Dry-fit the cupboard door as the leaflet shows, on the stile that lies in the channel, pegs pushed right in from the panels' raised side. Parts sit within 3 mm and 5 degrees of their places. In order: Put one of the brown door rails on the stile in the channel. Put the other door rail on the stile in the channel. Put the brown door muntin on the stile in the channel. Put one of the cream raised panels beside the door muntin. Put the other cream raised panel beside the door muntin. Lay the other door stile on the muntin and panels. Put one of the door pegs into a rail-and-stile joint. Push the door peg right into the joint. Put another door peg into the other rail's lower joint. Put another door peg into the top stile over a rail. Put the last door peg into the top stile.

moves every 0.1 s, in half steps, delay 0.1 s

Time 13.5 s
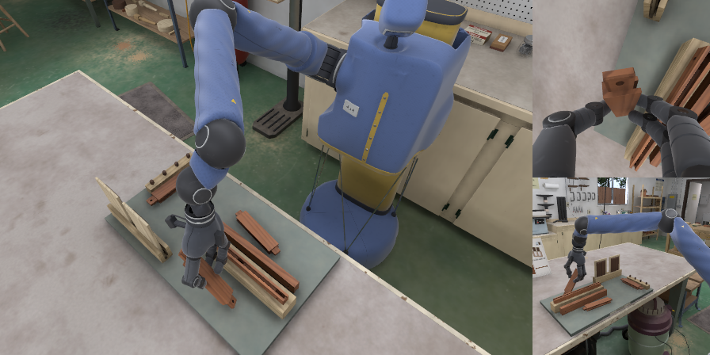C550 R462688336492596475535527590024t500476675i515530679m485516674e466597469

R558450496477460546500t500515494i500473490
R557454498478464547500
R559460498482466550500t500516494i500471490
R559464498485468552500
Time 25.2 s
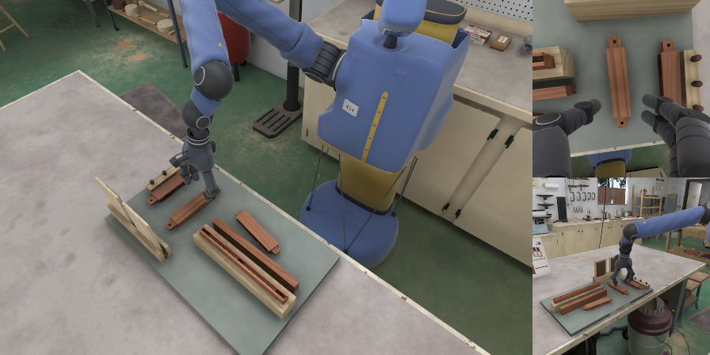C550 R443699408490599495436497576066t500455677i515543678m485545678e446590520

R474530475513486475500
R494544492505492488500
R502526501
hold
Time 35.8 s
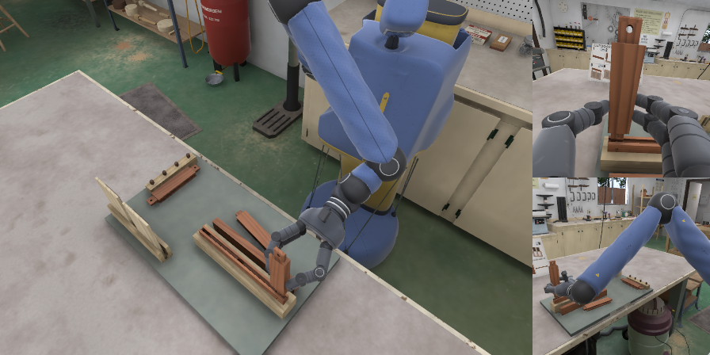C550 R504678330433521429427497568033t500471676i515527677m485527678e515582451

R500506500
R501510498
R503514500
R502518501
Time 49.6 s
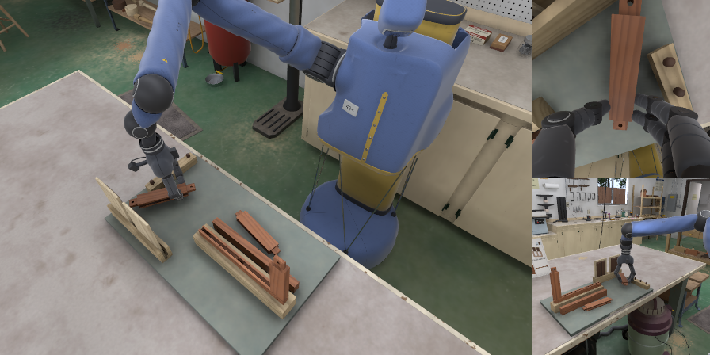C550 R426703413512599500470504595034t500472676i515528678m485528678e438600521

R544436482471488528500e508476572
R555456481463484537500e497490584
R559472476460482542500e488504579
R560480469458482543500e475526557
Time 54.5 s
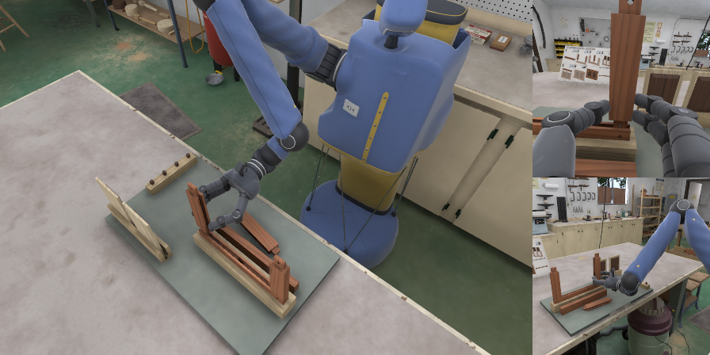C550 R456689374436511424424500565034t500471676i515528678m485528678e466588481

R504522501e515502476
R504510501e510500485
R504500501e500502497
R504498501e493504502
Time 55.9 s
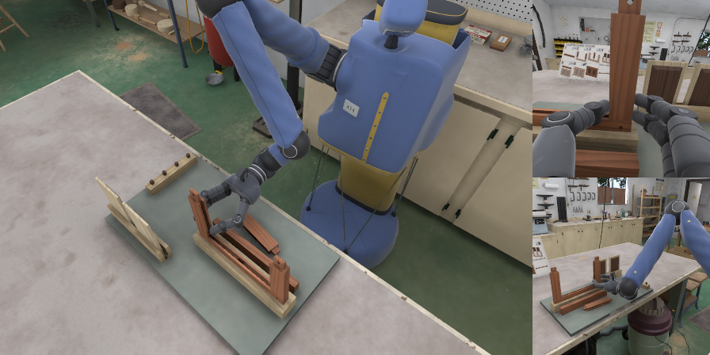C550 R456694374435511424424500565034t500471676i515528678m485528678e470589475

Rt500497500i500503500m500503500
Rt500496500i500504500m500504500
Rt500493500i500506500m500507500
Rt500495500m500505500
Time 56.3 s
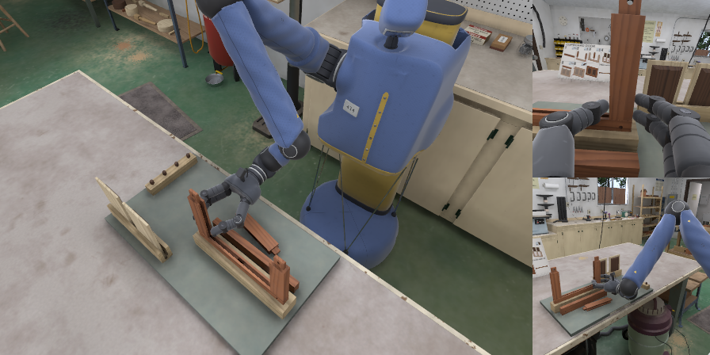C550 R456694374435511424424500565041t500468676i515532678m485531678e470589475

hold
R509496508t500496500i500504500m500504500
R530492530500500497500t500494500i500506500m500505500e519484495
R548490548499500489500i500505500m500505500e537468500
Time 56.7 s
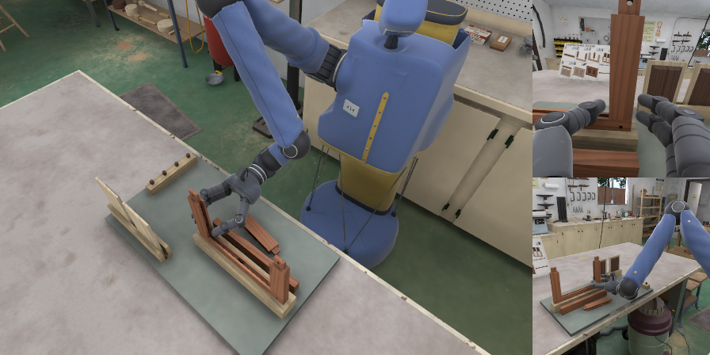C550 R457694375436511424424500565052t500462677i515537678m485537678e470588475

R545492540496504471500e501466545
R530496523495506454500e444484594
R521498512495508444500
R520496507498510438500
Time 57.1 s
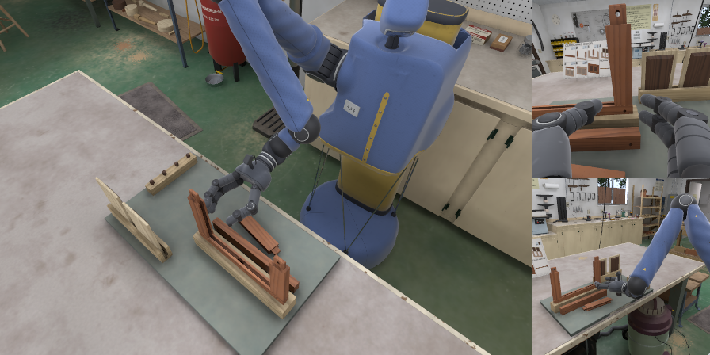C550 R465693383437522425427518566061t500457676i515541678m485541678e471582484

R525496505501512433500
R525494505504514433500e428522604
R525494505507518436500
R523494504512520437500
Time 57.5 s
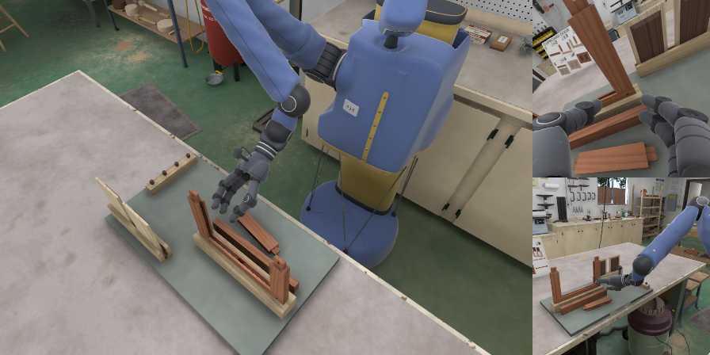C550 R469694384446549432451548573062t500457676i515541678m485541678e456584505

R520496504513524438500
R519496505515528439500
R519496505518532442500e476522519
R519496505518534445500e482520506
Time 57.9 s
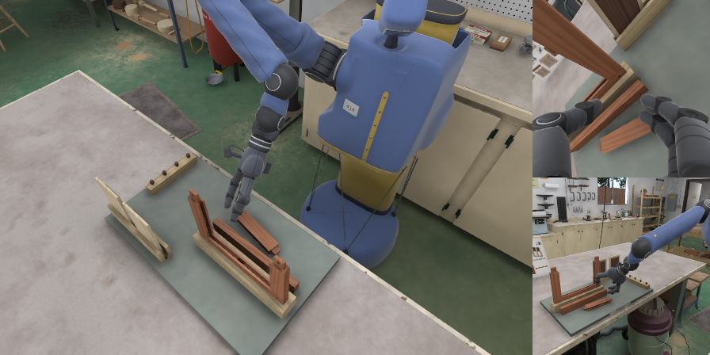C550 R473694386464575445490555583062t500457676i515541678m485541678e449588515

R521498502520538449500e482522490
R519500503523540451500e484524479
R520500504523544454500e488524471
R522500505525546458500e490524465
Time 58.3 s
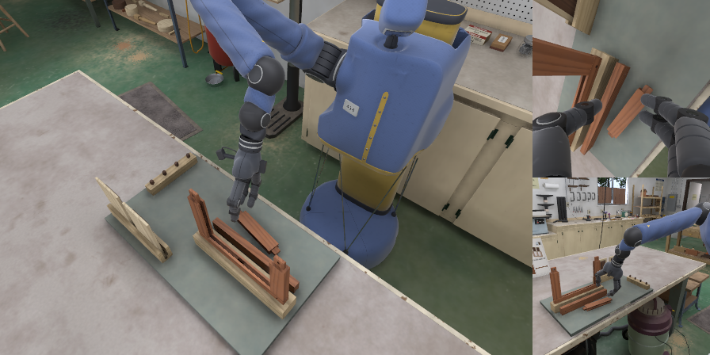C550 R477695387484592465534538586062t500457676i515541678m485541678e446591513

R520506504525546464500e492526459
R521514502524546468500e491530458
R518530500518534479500e487534463
R512548495509516489500e486534470
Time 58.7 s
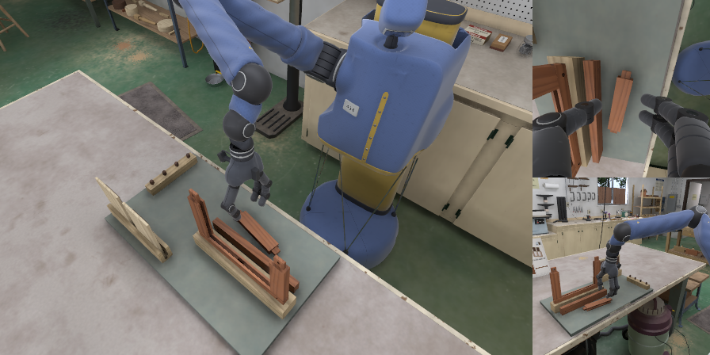C550 R482697389503599485570509571062t500457676i515541678m485541678e445596505

R508538496e488526480
R506514500
R503498500500500500500
hold
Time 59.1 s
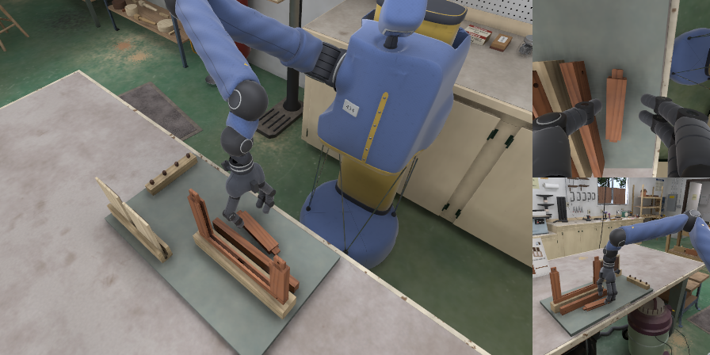C550 R484704388507599489575502566062t500457676i515541678m485541678e443601501

Rt500502500i500498500m500498500
R500508494500502503500t500505500i500495500m500495500
R493520486
R495528488502502501500t500505500i500495500m500494500
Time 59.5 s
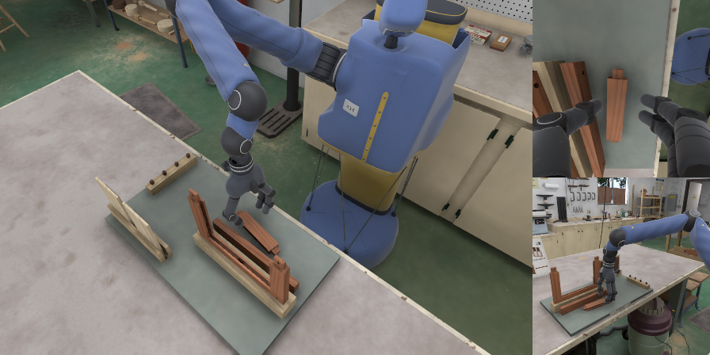C550 R483705388506599489576503565059t500459677i515540678m485540678e443601500

R501532493t500505500i500495500m500494500
R504522498t500505500i500495500m500494500
Rt500505500i500495500m500494500
Rt500505500i500495500m500494500
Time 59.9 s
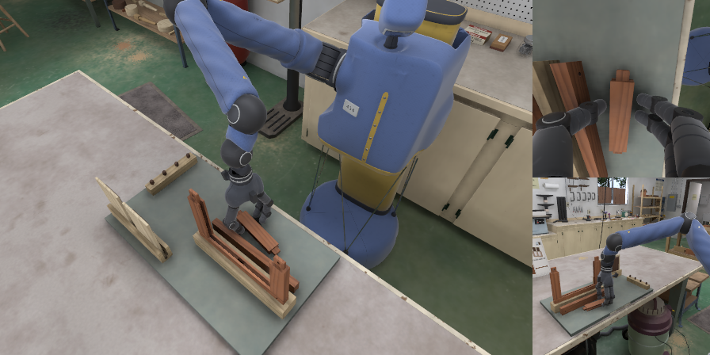C550 R482712386506599490576502565046t500465677i515534678m485533678e442604497

R503498500t500505500i500495500m500494500
Rt500505500i500495500m500494500
Rt500505500i500495500m500494500
Rt500499500i500495500m500499500
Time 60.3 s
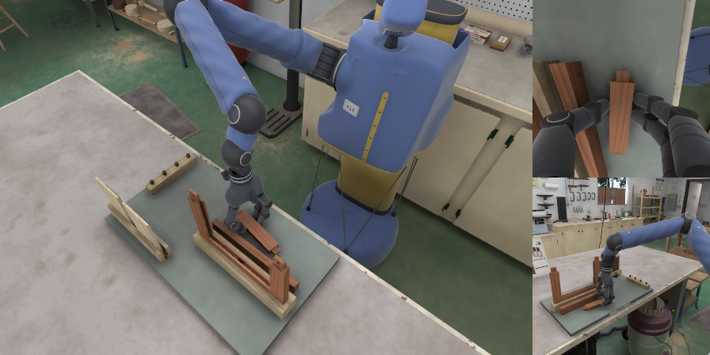C550 R482712386506599490576502565035t500470677i515529678m485527679e442604497

Rt500499500i500495500
Rt500508498i500495499m500493498
Rt500519494i500490496m500486495
Rt500528490i500483494m500480493
Rt500526489i500482493m500479492
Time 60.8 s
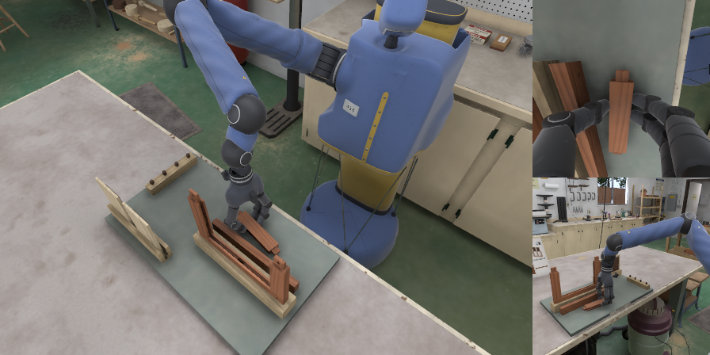C550 R482712386506599490576502565031t500471677i515525678m485525678e442604497

Rt500526490
Rt500525490i500481493
hold
R502496501
hold
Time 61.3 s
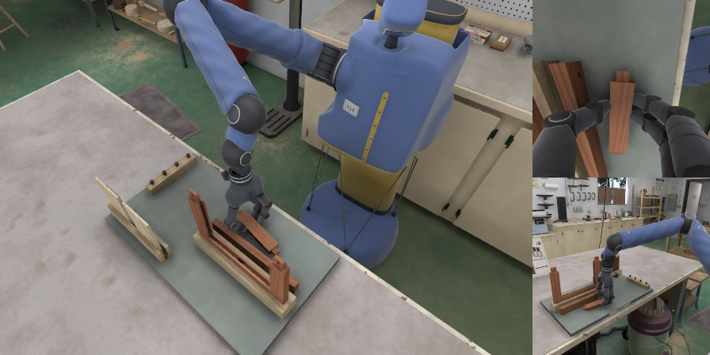C550 R482712386506599490576502565030t500473676i515525678m485525678e442604497

hold
R503464500
R503432497499498502500e521466512
R503412490492484509500
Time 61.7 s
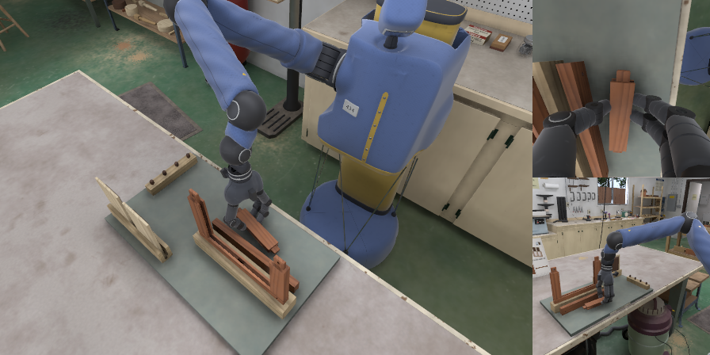C550 R482707385506599489576503565030t500473676i515525678m485525678e443603498

R505414481486468520500
R505430473480458530500
R503450469478454536500
R503460469476454540500e529460519
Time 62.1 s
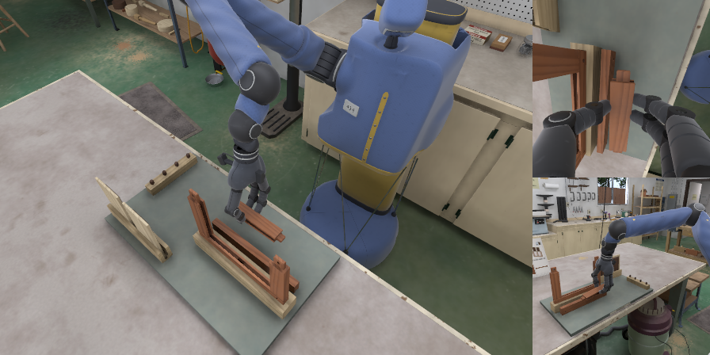C550 R482691380493597477555523580030t500473676i515525678m485525678e450592502

R503464471477456543500e529462519
R505464473477458549500e531464513
R505464473479460550500e533466507
R506464471481462554500
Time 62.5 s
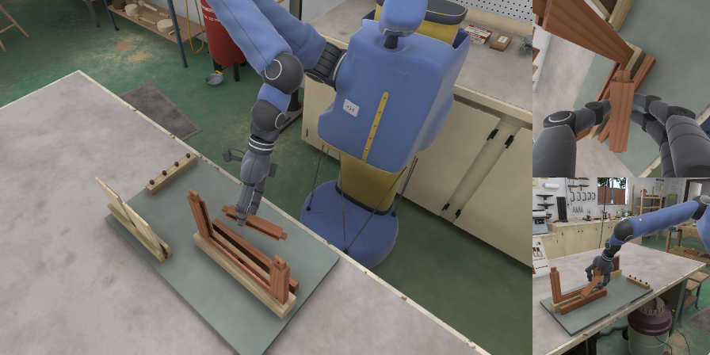C550 R481683373473586457514548587029t500473676i515525678m485525678e458583505

R503468471482466558500
R503468471485470561500
R503468471488472561500
R505466470491474563500e563470462
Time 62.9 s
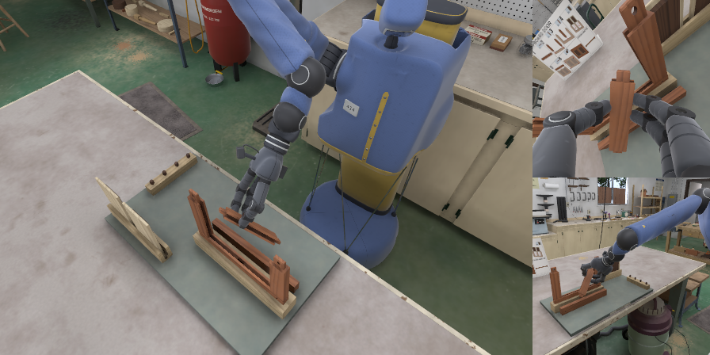C550 R481675366453564439470554579029t500473676i515525678m485525678e468575503

R505466470493478564500e571472453
R505466470497482566500e576478444
R503466469499484567500e583482436
R501468467503488565500
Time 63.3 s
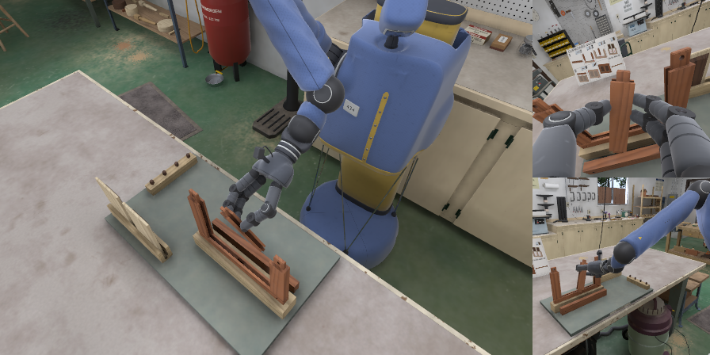C550 R481668360442540429439536571029t500473676i515525678m485525678e483568494

R500474469505492562500
R502500476505494546500
R503522487502498528500
R501520496501500514500
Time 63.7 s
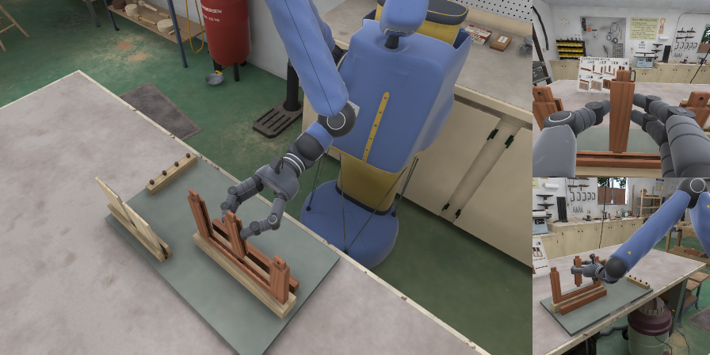C550 R480664353435515425425502566029t500473676i515525678m485525678e499567480

hold
hold
hold
R504506501498500499500
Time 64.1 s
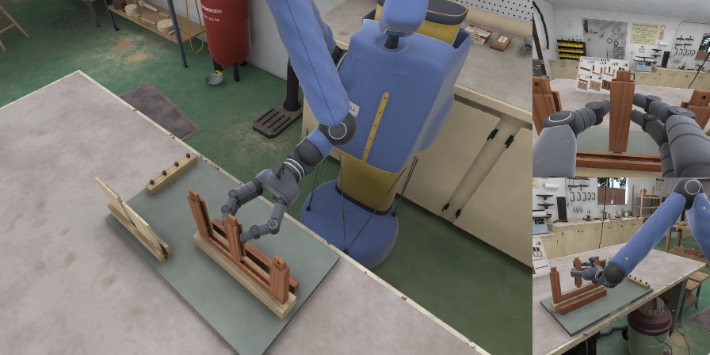C550 R480666353435513425424499566029t500473676i515525678m485525678e502568476

R506512502500498497500
R504508501500498497500
R503500503
hold
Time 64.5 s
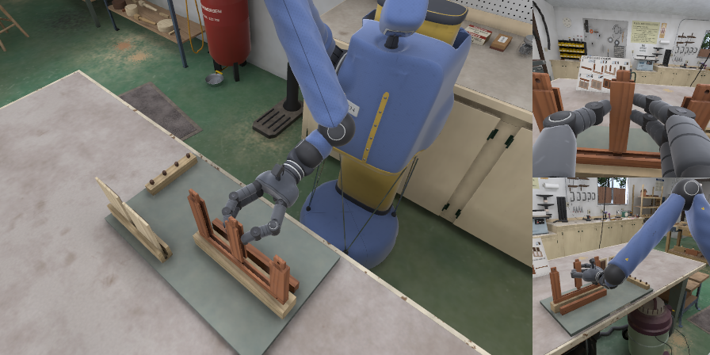C550 R480668353436513425424501565029t500473676i515525678m485525678e501569475

hold
R503500500
R503504500502498501500
R503510500e495506496
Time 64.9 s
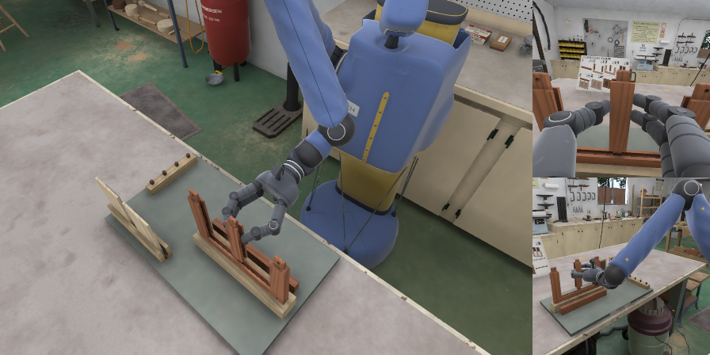C550 R480668353436513424424500565029t500473676i515525678m485525678e501569475

R502516501e499508489
R504520501e497512482
R504522498e497514479
R503514500e497510485
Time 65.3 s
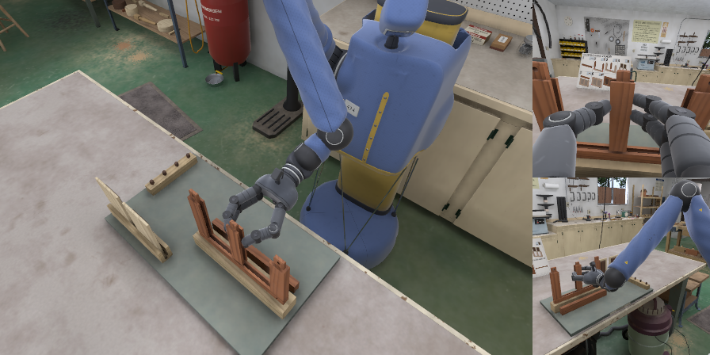C550 R480673353437514424423500564029t500473676i515525678m485525678e501570473

Re495504493
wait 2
R503498500t500519493i500486495m500484495
R503496500t500507498i500495499m500494499
Rt500499500i500501500m500501500
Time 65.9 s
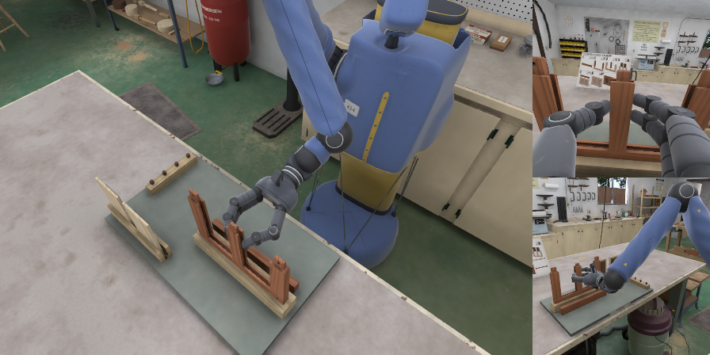C550 R480674353436514424423500564030t500473676i515525678m485525678e501571471

Rt500498500i500502500m500502500
Rt500497500i500503500m500503500
Rt500496500i500504500m500504500
Rt500493500i500507500m500508500
Rt500495500
